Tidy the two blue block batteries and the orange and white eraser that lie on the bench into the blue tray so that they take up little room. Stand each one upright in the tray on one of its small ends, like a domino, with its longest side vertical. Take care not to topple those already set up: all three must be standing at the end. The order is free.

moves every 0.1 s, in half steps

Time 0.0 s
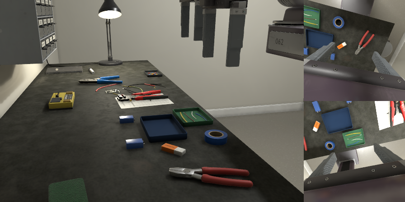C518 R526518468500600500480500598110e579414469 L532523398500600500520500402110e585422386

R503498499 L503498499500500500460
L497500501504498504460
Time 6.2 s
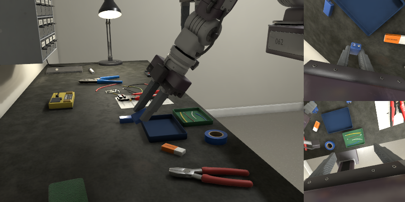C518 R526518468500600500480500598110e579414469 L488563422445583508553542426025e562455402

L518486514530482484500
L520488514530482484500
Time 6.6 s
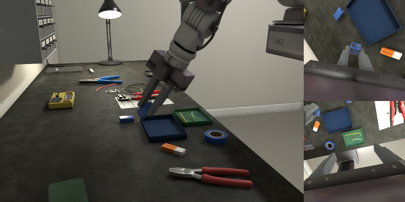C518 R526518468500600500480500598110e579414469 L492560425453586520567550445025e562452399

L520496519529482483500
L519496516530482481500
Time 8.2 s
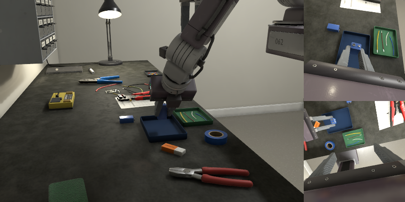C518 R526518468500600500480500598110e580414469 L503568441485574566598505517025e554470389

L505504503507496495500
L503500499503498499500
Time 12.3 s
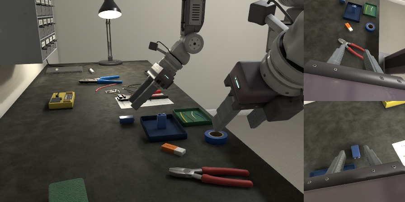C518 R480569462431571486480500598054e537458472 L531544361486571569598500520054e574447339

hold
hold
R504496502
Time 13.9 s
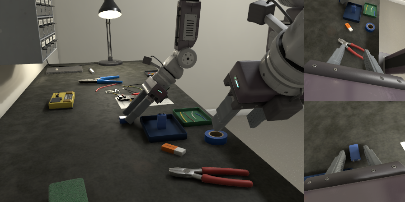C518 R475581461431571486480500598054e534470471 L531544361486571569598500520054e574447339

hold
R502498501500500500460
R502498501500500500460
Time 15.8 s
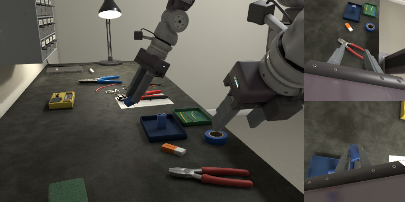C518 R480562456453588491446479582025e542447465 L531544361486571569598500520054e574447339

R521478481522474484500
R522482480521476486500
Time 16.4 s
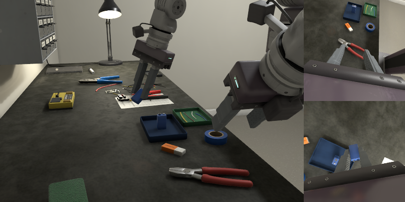C518 R487557449468595504423472557025e546442456 L531544361486571569598500520054e574447339

R522492482523476485500
R522494482523476485500
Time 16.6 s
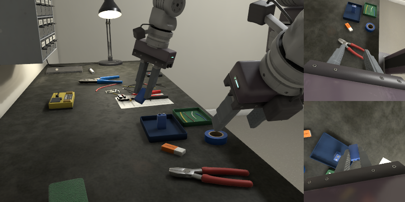C518 R489557447473596510416472547025e547443453 L531544361486571569598500520054e574447339

R523494480524476488500
R523496480524478488500
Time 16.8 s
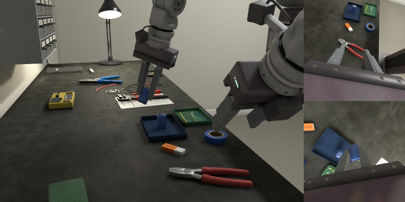C518 R491556445477596516411472537025e548443449 L531544361486571569598500520054e574447339

R522498482525478486500
R522500484525478486500
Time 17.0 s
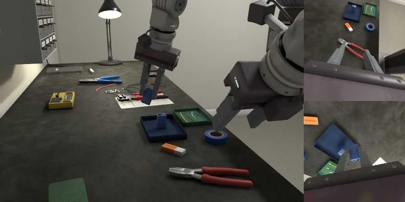C518 R493556443480595524407474527025e548445446 L531544361486571569598500520054e574447339

R522502484525478486500
R522502484525478486500
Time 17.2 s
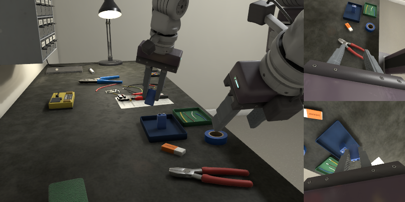C518 R496557441483594531404477517025e548448442 L531544361486571569598500520054e574447339

R521504486527478487500
R521506486528480489500
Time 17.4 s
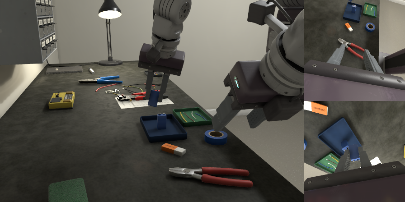C518 R497557439485591539402481507025e548451437 L531544361486571569598500520054e574447339

R520508488528482489500
R520510488529482488500
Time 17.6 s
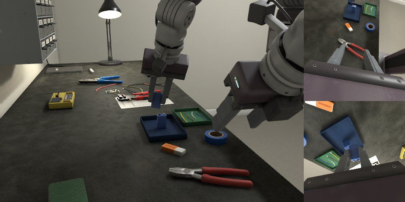C518 R499558438486587548401485498025e549455433 L531544361486571569598500520054e574447339

R519514489529482488500
R518516491530484489500
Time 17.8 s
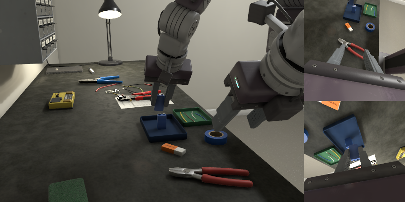C518 R501560436486582556401490490025e550461428 L531544361486571569598500520054e574447339

R518522491530484489500
R520530492530486490500
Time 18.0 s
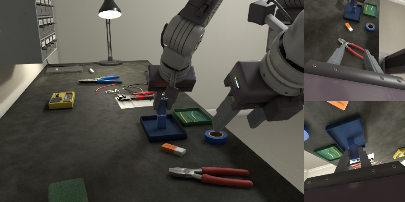C518 R503563435486575565401496484025e550469424 L531544361486571569598500520054e574447339

R518538496521490495500
R515538501511494496500
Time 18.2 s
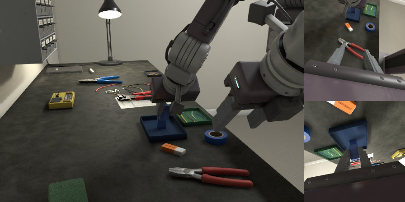C518 R505567434486571569402499481025e552478421 L531544361486571569598500520054e574447339

R507524504
hold
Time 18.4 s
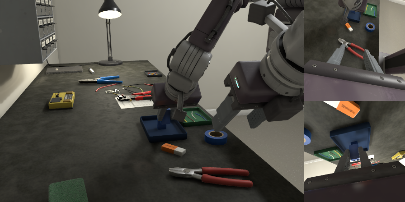C518 R505569435486570570402500480025e552481421 L531544361486571569598500520054e574447339

hold
R504498502
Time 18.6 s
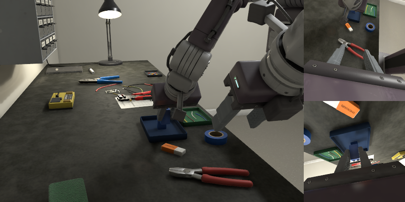C518 R505569435486570570402500480025e552481421 L531544361486571569598500520054e574447339

hold
R501502503
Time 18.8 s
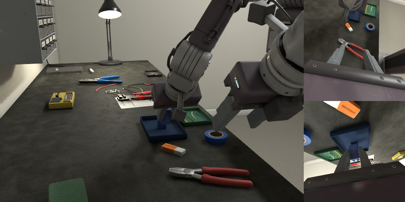C518 R505569434486570570402500480025e552481421 L531544361486571569598500520054e574447339

R501516507
R501530512
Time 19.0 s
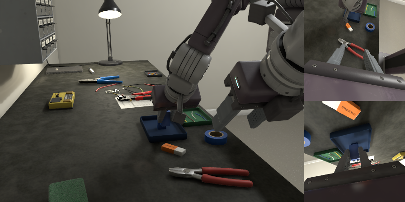C518 R505572435486570570402500480025e552483421 L531544361486571569598500520054e574447339

R498534513
R497528510
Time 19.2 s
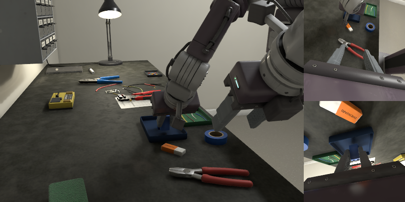C518 R505575436486570570402500480025e552486422 L531544361486571569598500520054e574447339

R500520509
R502512505
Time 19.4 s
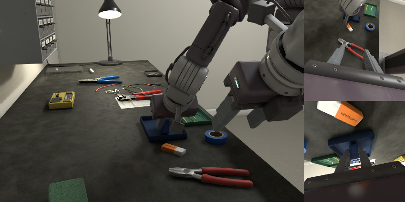C518 R505577437486570570402500480025e551488422 L531544361486571569598500520054e574447339

hold
hold
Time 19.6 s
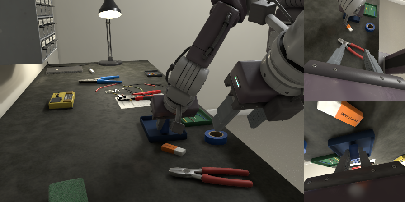C518 R505577437486570570402500480025e552489422 L531544361486571569598500520054e574447339

hold
R501502503498500499529
hold
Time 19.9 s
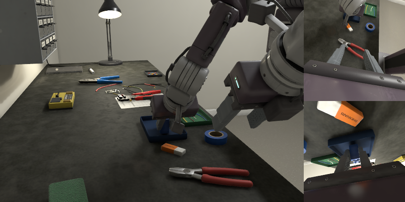C518 R505577437486570570402500480030e552489422 L531544361486571569598500520054e574447339

hold
hold
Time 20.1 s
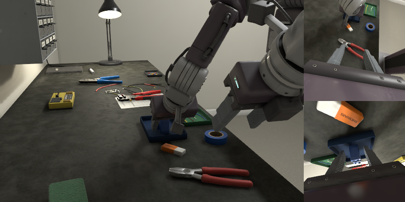C518 R505578437486571570402500480054e551489422 L531544361486571569598500520054e574447339

hold
R504498502
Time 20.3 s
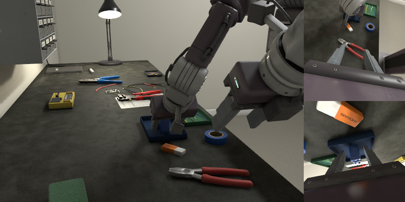C518 R505578437486571569402500480054e551489422 L531544361486571569598500520054e574447339

hold
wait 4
R500498504
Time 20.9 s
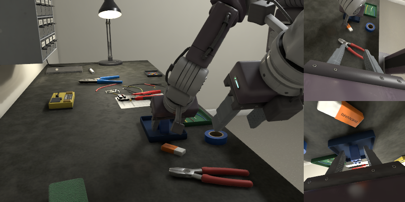C518 R505578437486571569402500480054e551489422 L531544361486571569598500520054e574447339

hold
hold
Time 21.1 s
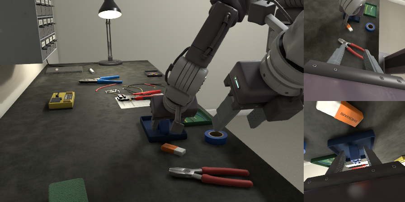C518 R505578437486571569402500480054e551489422 L531544361486571569598500520054e574447339

hold
R506484488
R510468471500498500500
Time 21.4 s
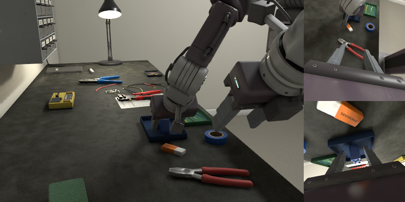C518 R505577436486571569402500480054e552488422 L531544361486571569598500520054e574447339

R511456461500492500500
R512452459500484500500
